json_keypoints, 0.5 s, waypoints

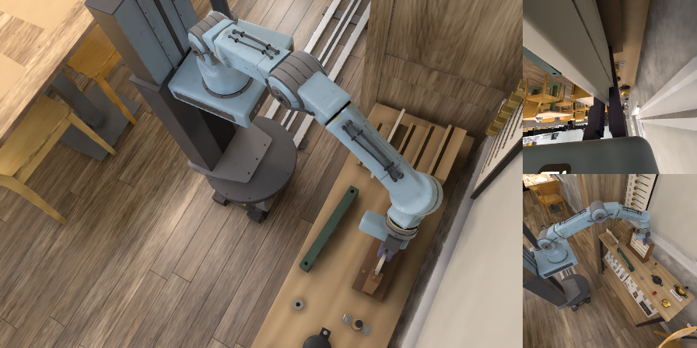R 702 -329 1021, 0 -50 -87, 100 0 0, 7. Base. Camera 681 -572 2021, -30 27 -91, 87 47 -15
{"arm": {"points": [702.4, -269.4, 1125.0, 689.1, -328.9, 1020.7, 715.8, -329.0, 1020.8]}, "base": [0.0, 0.0, 0.000]}

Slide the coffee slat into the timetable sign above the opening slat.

{"arm": {"points": [705.6, -269.4, 1122.3, 686.2, -328.8, 1017.9, 725.1, -328.9, 1018.0]}}
